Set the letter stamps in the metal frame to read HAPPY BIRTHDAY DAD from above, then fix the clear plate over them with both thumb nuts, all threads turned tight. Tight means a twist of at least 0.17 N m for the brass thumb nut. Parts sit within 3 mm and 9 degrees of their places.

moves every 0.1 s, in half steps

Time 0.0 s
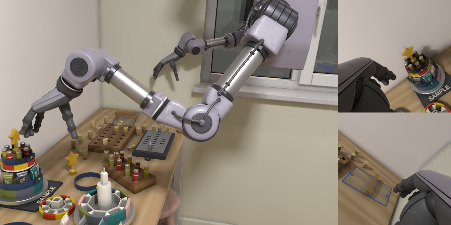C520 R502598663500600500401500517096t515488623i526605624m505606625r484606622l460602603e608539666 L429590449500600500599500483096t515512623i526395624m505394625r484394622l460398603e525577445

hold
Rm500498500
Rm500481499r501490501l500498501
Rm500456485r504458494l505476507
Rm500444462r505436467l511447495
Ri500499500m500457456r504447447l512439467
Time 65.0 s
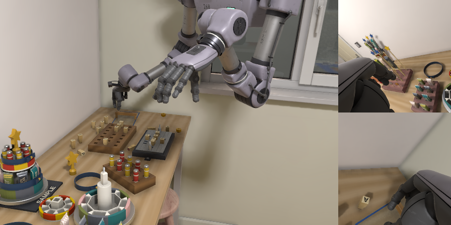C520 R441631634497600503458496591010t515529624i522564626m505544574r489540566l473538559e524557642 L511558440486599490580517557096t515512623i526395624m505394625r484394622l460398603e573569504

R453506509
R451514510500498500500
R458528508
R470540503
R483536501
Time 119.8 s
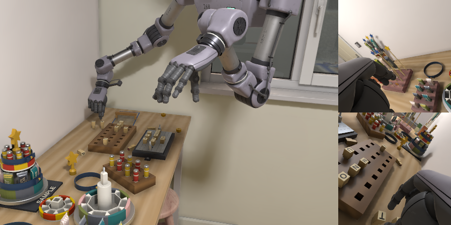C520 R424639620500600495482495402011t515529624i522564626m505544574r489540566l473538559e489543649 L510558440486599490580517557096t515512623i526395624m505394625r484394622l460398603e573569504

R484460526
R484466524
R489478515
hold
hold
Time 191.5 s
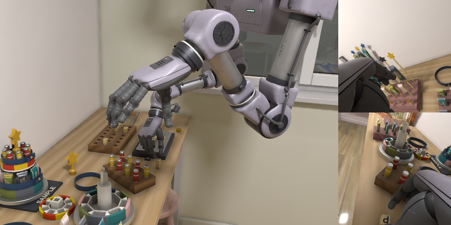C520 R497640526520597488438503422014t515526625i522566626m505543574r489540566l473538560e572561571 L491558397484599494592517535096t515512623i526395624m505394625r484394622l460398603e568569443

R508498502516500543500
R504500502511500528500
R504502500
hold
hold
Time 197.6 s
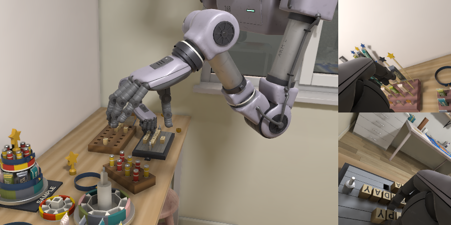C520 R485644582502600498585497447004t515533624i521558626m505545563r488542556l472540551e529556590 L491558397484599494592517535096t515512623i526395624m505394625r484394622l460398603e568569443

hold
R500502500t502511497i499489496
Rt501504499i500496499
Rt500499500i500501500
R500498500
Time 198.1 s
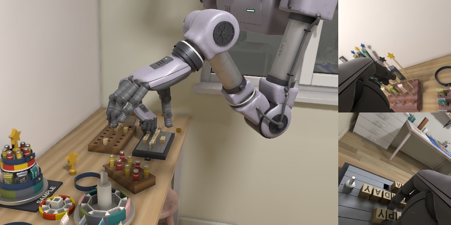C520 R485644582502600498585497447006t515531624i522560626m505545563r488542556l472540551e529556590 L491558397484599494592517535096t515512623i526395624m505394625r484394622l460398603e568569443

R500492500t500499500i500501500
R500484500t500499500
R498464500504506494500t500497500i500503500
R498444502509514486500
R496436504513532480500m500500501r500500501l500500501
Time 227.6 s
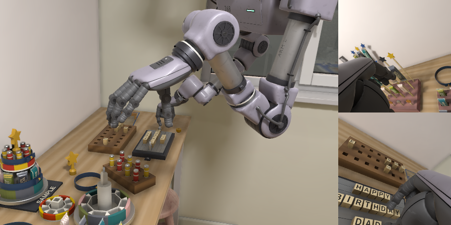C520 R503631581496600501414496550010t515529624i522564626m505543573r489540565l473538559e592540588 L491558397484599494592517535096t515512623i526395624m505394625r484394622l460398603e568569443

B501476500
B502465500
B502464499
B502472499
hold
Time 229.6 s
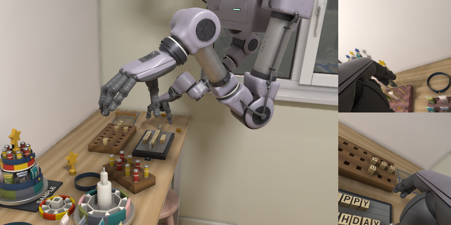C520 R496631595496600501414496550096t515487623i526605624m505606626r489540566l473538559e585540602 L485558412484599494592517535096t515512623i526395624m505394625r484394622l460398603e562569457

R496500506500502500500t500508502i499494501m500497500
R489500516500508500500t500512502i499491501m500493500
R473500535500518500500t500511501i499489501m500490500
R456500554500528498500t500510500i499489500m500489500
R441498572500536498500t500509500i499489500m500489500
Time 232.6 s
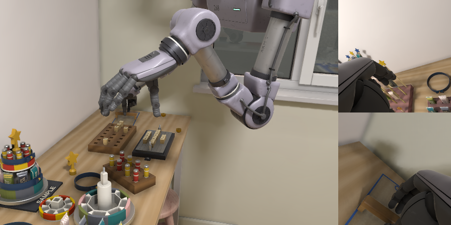C520 R450646655500600500506500600025t515527625i522567625m505567625r489540566l473538560e513555602 L485558412484599494592517535096t515512623i526395624m505394625r484394622l460398603e562569457

hold
hold
Rt500504500i500497500m500496500
R500502500t500506500i500496500m500495500
Ri500496500m500495500
R500502500t500505500i500495500m500495500
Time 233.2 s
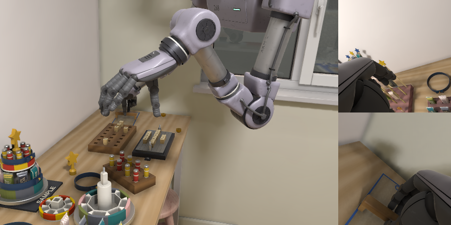C520 R450646655500600500506500600017t515531625i522563625m505562625r489540566l473538560e513555602 L485558412484599494592517535096t515512623i526395624m505394625r484394622l460398603e562569457

Rt500500499i500495500m500495500
R500498500i500495500m500497500
R500494500t500503499i500499500
R500484500t501516496i500496498m500495497r500500499l500500498
R500462502t502526492i499492497m500490495r500500497
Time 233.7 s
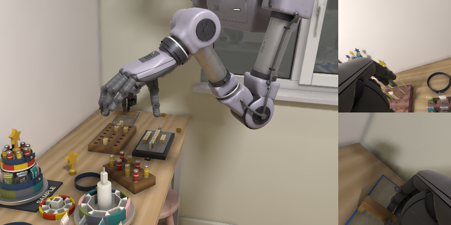C520 R450644655500600500506500600013t515533624i522561625m505560626r489540565l473538559e515555603 L485558412484599494592517535096t515512623i526395624m505394625r484394622l460398603e562569457

R500442502t503531488i499487495m500486493l500500497
R502426496t503528489i499486495m500486493r500500497
R509424482i499485494m500485492r500500497l500500498
R524442457l500500498
R537458429498502498500r500500497l500500498
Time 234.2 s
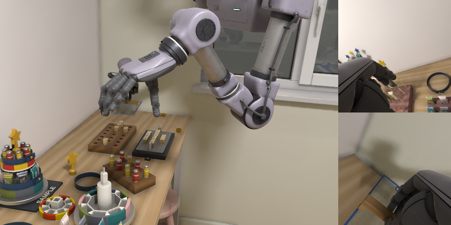C520 R453627649499600501507499600011t515534624i522560625m505560625r489540561l473538556e527547618 L485558412484599494592517535096t515512623i526395624m505394625r484394622l460398603e562569457

R549480408500504498500
R554494398500504500500r500501497l500500498
R558500394500504500500
R558500394
R558500392500504498500r500501498l500501498
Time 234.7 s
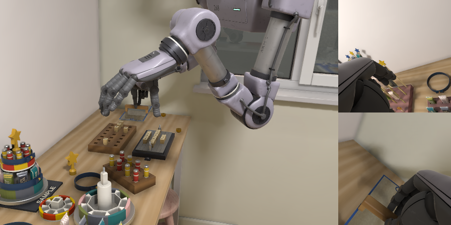C520 R468625621500600502510498600011t515534624i522560625m505560625r488541557l473538553e542553611 L485558412484599494592517535096t515512623i526395624m505394625r484394622l460398603e562569457

R556502394
R556502392500504500500
R556502396
R558500394500504500500t504528488r500501500l500501499
R556500398
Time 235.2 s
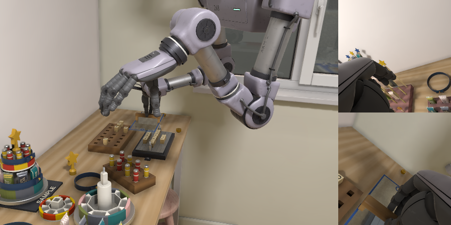C520 R484625592500600502513498599011t515534624i522560625m505560625r488542556l472539551e559563584 L485558412484599494592517535096t515512623i526395624m505394625r484394622l460398603e562569457

R550502406500502498500
R543506420500504498500
R526510449
R513514472
R504510492
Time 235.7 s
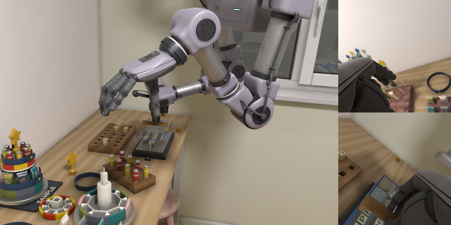C520 R492627577501600503515497599011t515534624i522560625m505560625r488543556l472539551e567564563 L485558412484599494592517535096t515512623i526395624m505394625r484394622l460398603e562569457

R502506498
hold
hold
hold
R498500502502500502500
R500504500502498502500
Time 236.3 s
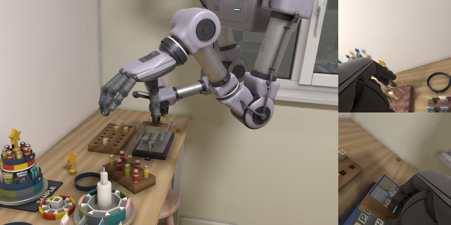C520 R492628577500600503515497599011t515534624i522560625m505560625r488543556l472539551e567564563 L485558412484599494592517535096t515512623i526395624m505394625r484394622l460398603e562569457

R500506500500496502500
R500508500500496502500
R500510502
R500510500
R500510500
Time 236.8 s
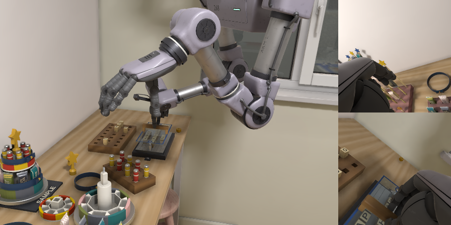C520 R492631577499600503513497599011t515534624i522560625m505560625r488543556l472539551e568564562 L485558412484599494592517535096t515512623i526395624m505394625r484394622l460398603e562569457

R500510500
R500510500
R500510502
R500510502
R500508500
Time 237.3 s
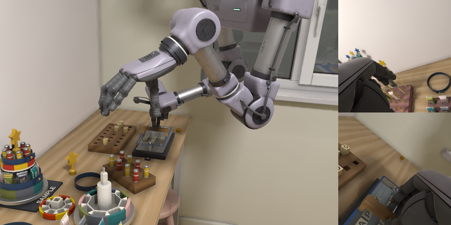C520 R492634577499600503513497599011t515534624i522560625m505560625r488543556l472539551e567564563 L485558412484599494592517535096t515512623i526395624m505394625r484394622l460398603e562569457

R500498500
hold
hold
hold
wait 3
R500500500502500500500
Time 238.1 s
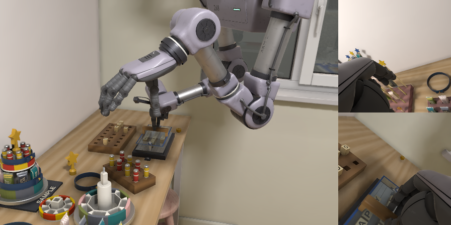C520 R492633577499600503513497599011t515534624i522560625m505560625r488543556l472539551e567564563 L485558412484599494592517535096t515512623i526395624m505394625r484394622l460398603e562569457

R500502498504500500500
R500504498504500502500
R500504498504500502500
R500498500500500498500
R500498502498500498500
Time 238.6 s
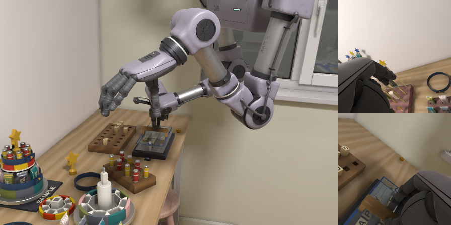C520 R492633577499600505513495599011t515535624i522561625m505560625r488543556l472539551e567564561 L485558412484599494592517535096t515512623i526395624m505394625r484394622l460398603e562569457

R500500502
hold
Rt503527489i499484494m500485493l500501500
hold
R500502500t501514496i499492498m500492497
Rt501500500i500500499m500499500l500499500
Rt500499500i500501500m500501500
hold
R500498500t500500499i500501500m500501499
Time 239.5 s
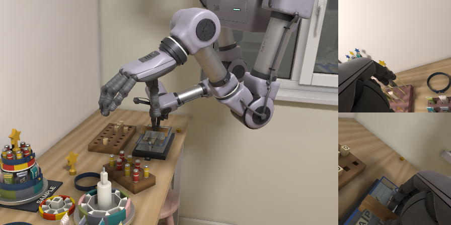C520 R492634577499600505513495599015t515532625i522563625m505562626r488543556l472539551e567564562 L485558412484599494592517535096t515512623i526395624m505394625r484394622l460398603e562569457

R500494500t500500499i500501500
R500486500t500497500i500504500m500504500
R500476500t500496500
R500474500i500502500m500502500r500499502l500500501
R500482500t500498500i500499500r500499505l500499504
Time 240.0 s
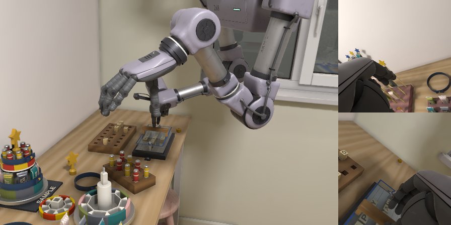C520 R492629577499600505513495599023t515528624i522566625m505565626r488542557l472539551e568564562 L485558412484599494592517535096t515512623i526395624m505394625r484394622l460398603e562569457

R500490500r500497506
Ri500499500r500498507l500499505
Rt500501500l500499505
Rr500500504
hold
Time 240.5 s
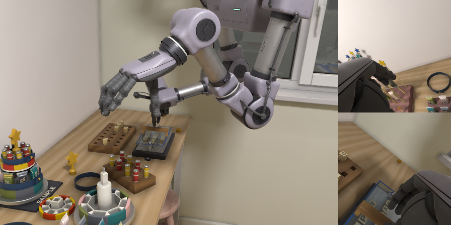C520 R492628577499600505513495599021t515529624i522565625m505565625r489540565l473537559e569564562 L485558412484599494592517535096t515512623i526395624m505394625r484394622l460398603e562569457

Rl500500501 B497499500
B488497500
B476494500
B463491500
B453488499
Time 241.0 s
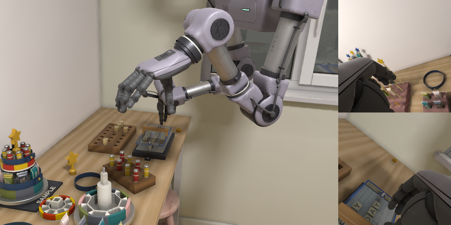C520 R502628584499600505513495599021t515529624i522565625m505565625r489540566l473538559e576564567 L495558419484599494592517534096t515512623i526395624m505394625r484394622l460398603e570569463

B446486499
B442486500
B439485500
B441485499
B446486499
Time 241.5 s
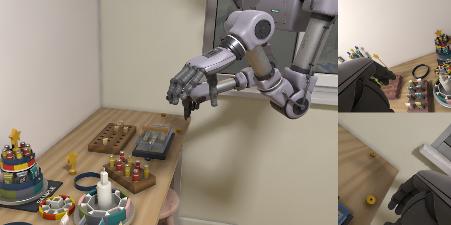C520 R530628603499600505513495599021t515529624i522565625m505565625r489540566l473538559e603564585 L522558438484599494592517534096t515512623i526395624m505394625r484394622l460398603e596569481

B451488500
B461491500
B472493500
B485496500
hold
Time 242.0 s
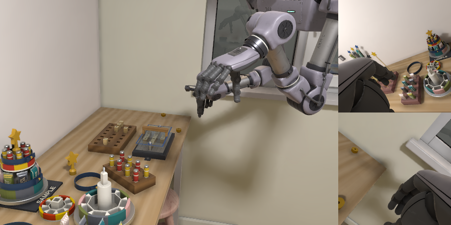C520 R544628613499600505513495599021t515529624i522565625m505565625r489540566l473538559e620564597 L536558447484599494592517534096t515512623i526395624m505394625r484394622l460398603e613569492

hold
hold
hold
hold
hold
Rt500496501i501505501m500497498
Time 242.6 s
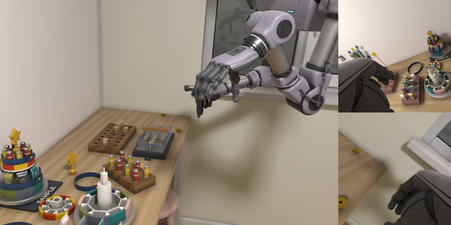C520 R543628612499600505513495599021t515529624i522565625m505565625r489540566l473538559e619564596 L535558447484599494592517534096t515512623i526395624m505394625r484394622l460398603e612569492

Rt499485503i501517503m500486487
Rt500470501i503531501m500481470
Rt500465498i503532498m500483459
Rt500472496i502524496m500492464
Rm500497482
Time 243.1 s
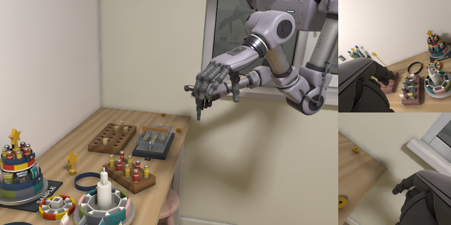C520 R543628612499600505513495599068t515491624i526603625m505543580r489540566l473538559e620564596 L535558447484599494592517534096t515512623i526395624m505394625r484394622l460398603e612569492

Rm500498493
Ri500501500m500500496
hold
R498500502t500506501i499493501
R496500508500498500500t501510501i499490501
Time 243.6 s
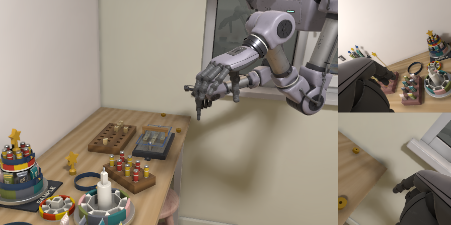C520 R543628612499600505513495599067t515491624i525601626m505543574r489540566l473538559e619564597 L536558447484599494592517534096t515512623i526395624m505394625r484394622l460398603e612569492

R487500520500494500500t501512501i499488501
R471500543500486500500t500511500i499490500
R454500568500478500500t500511500i499490500
R441498588500472500500t500511500i499489500
R433498598500470500500t500511500i499489500
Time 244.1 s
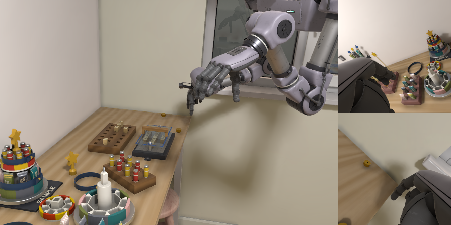C520 R532628629498600504494495600041t515508624i524584626m505543574r489540566l473538559e614564613 L536558447484599494592517534096t515512623i526395624m505394625r484394622l460398603e612569492

R430498602500468500500t500512500i499489500
R430500602500468500500t500511500i499489500
R433498600500468500500t500508500i500495500
R433498600500468500500t500496500
R432502602500468500500t500504499i499491498m500500499r500500499l500500499
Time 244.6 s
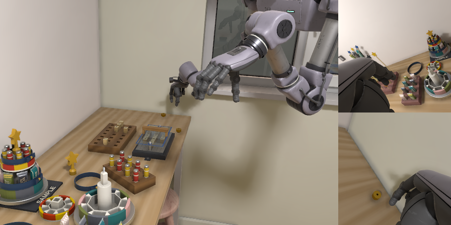C520 R513628657497600503465496593026t515518624i523573626m505543574r489540566l473538559e600554643 L536558447484599494592517534096t515512623i526395624m505394625r484394622l460398603e612569492

R435512598500468502500t500499500i500498500m500501500r500500501l500500501
R445530580500470502500t500504500r500500501l500500501
R458550563502472500500t500508499i499494499m500500499r500500499l500500499
R475562537502476502500t500502500i500501500m500500501r500500499l500500499
R490560514500484502500i500502500
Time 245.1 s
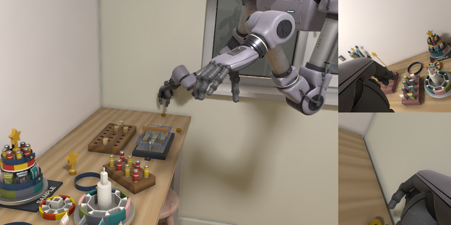C520 R501639674496600503442496581017t515524624i522567625m505544574r489540565l473538559e589551649 L535558447484599494592517534096t515512623i526395624m505394625r484394622l460398603e612569492

R500546500500492500500m500500501r500500501l500500501
R502524496
R502512498
hold
R500500498
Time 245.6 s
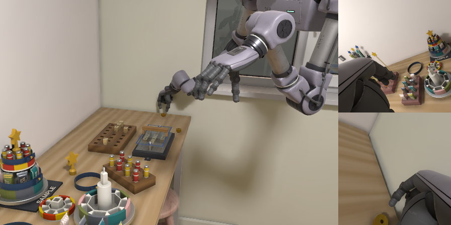C520 R501644674496600503440495580021t515522624i523571625m505544574r489540566l473538560e587554645 L535558447484599494592517534096t515512623i526395624m505394625r484394622l460398603e612569492

hold
R500502500
R498512500
R498520498
R498526496
R498528498
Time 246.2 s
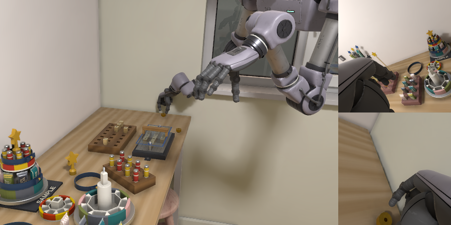C520 R500648674496600503440496580021t515522624i523571625m505544574r489540566l473538560e585556641 L535558447484599494592517534096t515512623i526395624m505394625r484394622l460398603e612569492

R498522500
R500514500
R500506500
hold
hold
hold
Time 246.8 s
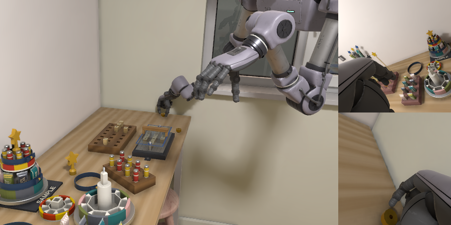C520 R500651674496600503440495580021t515522624i523571625m505544574r489540566l473538560e583558639 L535558447484599494592517534096t515512623i526395624m505394625r484394622l460398603e612569492

R502502500t500503500i500497500
Rt500504500i500496500
R500504500t500504500i500496500
Rt500504500i500496500
Rt500503500i500496500
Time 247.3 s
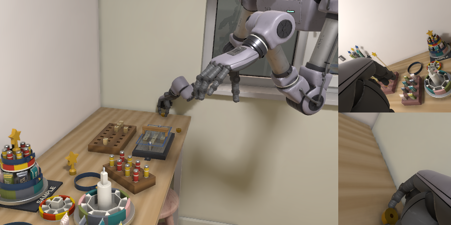C520 R500652674496600503440495580014t515527624i522566625m505544574r489540566l473538560e582558638 L535558447484599494592517534096t515512623i526395624m505394625r484394622l460398603e612569492

R500498500t500503500i500496500
R500492500t500503500i500495500
R500482500i500497499
R500462502t501508498i500492497m500500497r500500497l500500498
R500442500500498500500t501514496i499488495
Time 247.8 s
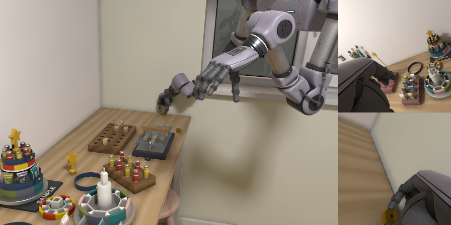C520 R500646674496600503440495580011t515528624i522563625m505544573r489540565l473538559e585556642 L535558447484599494592517534096t515512623i526395624m505394625r484394622l460398603e612569492

R498426494500492500500m500500497r500500497l500500497
R499422480500482500500t502514496i499487496m500500497r500500497
R498434454500468500500m500500497r500500497l500500498
R497452426500456500500m500500497l500500498
R495472404498448500500t504513497m500500497r500500497l500500498
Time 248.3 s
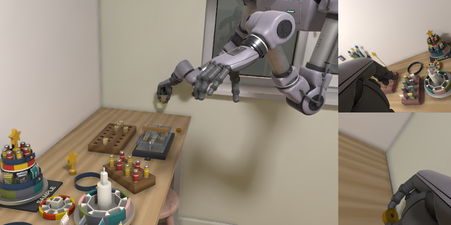C520 R500629661495600502421495560010t514529624i522563625m505544568r489540561l473538555e594545655 L536558447484599494592517534096t515512623i526395624m505394625r484394622l460398603e612569492

R494488394498442500500
R494498388498440500500m500500497r500501497l500501498
R494502388500442500500
R492500386500442500500m500500497r500501498l500501498
R492500388498442500500
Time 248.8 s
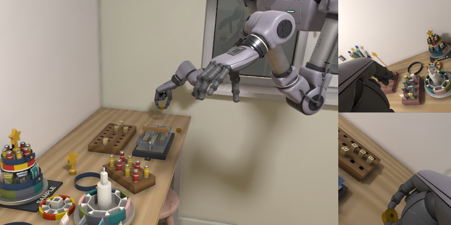C520 R498628631495600500401495510010t515529624i522563625m505544564r488541557l473539553e599551647 L536558447484599494592517534096t515512623i526395624m505394625r484394622l460398603e612569492

R492500386498442500500
R494502390498442500500m500501499r500501499l500501499
R493506400498442500500
R493512416498446500500
R494522442498456500500
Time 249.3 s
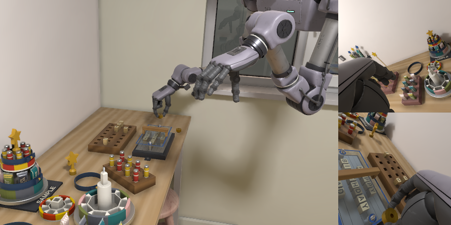C520 R496630604496600497409495458010t515529624i522563625m505545563r488542556l472540552e597559635 L535558447484599494592517534096t515512623i526395624m505394625r484394622l460398603e612569492

R497530470498466500500
R500528490500480498500
R498518498
hold
R500502502
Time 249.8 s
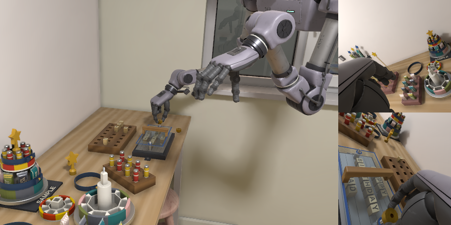C520 R496635602497600496415495448010t515529624i522563625m505545563r488542556l472540552e593561632 L535558447484599494592517534096t515512623i526395624m505394625r484394622l460398603e612569492

hold
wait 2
R502502498
R502504498
R502508498
R500510500
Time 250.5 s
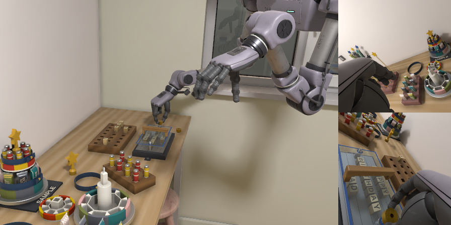C520 R497636602497600496415495448010t515529624i522563625m505545563r488542556l472540552e593561631 L536558447484599494592517534096t515512623i526395624m505394625r484394622l460398603e612569492

R500512500
R500510500
R500506500
hold
hold
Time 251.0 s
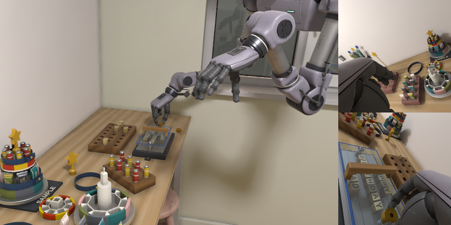C520 R497638601497600496415495448010t515529624i522563625m505545563r488542556l472540552e593562630 L536558447484599494592517534096t515512623i526395624m505394625r484394622l460398603e612569492

R500500500500506500500t503519494i498482493r500501500l500501499
R500500500500512500500t503520493i498480492
R500500500500522500500t504521493i498479492
R500500500500532500500
R500500500500552500500
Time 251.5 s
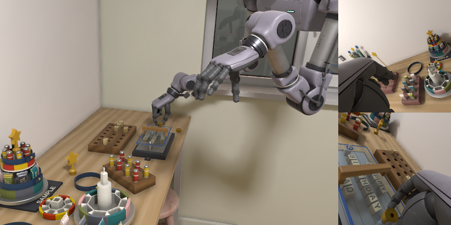C520 R497638601497600497406496467010t514530624i522563625m505545563r488543556l472541551e596563626 L536558447484599494592517534096t515512623i526395624m505394625r484394622l460398603e612569492

R500500502500570500500
R502500500500584502500
R502500500502592502500
R502500500502600500500
R500500500502606500500
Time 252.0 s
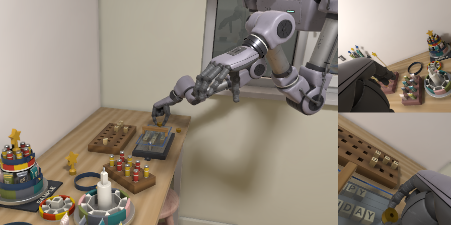C520 R497638601495600500413496549010t515530624i522563625m505545563r488543556l472541551e599568607 L535558447484599494592517534096t515512623i526395624m505394625r484394622l460398603e612569492

R500500500502610500500
R500500498502612500500
R500500500502610500500
R500500500500612500500
R500500500500612498500
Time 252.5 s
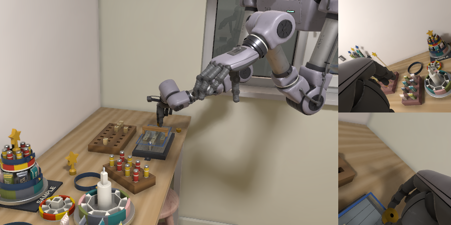C520 R497638601497600504498496600010t514530624i522563625m505545563r488543556l472541551e580569589 L535558447484599494592517534096t515512623i526395624m505394625r484394622l460398603e612569492

R498500500500610496500
R498500500500612498500
R498500500500610498500
R498500500498598498500
R500500500498576498500
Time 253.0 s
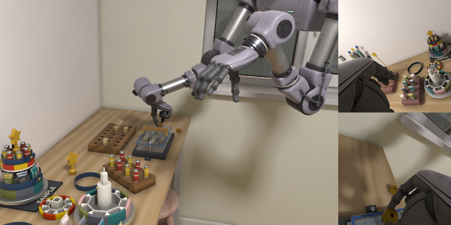C520 R497638600502600505581496559010t514530624i522563625m505545563r488543556l472541551e552562586 L535558447484599494592517534096t515512623i526395624m505394625r484394622l460398603e612569492

R500500500498550498500
R500500502498522498500
Rt506521493
hold
R500500500
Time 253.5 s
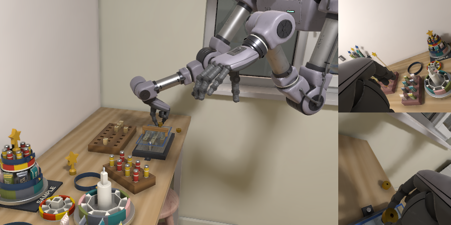C520 R497638600503600504589495545010t515530624i522563625m505545563r488543556l472541551e547559588 L535558447484599494592517534096t515512623i526395624m505394625r484394622l460398603e612569492

hold
Rt505519494i498481493
R500500500500496500500t502509498i499491498
R502500500500492500500t500499500i500501500
R502500500500482500500
R502500500500472500500
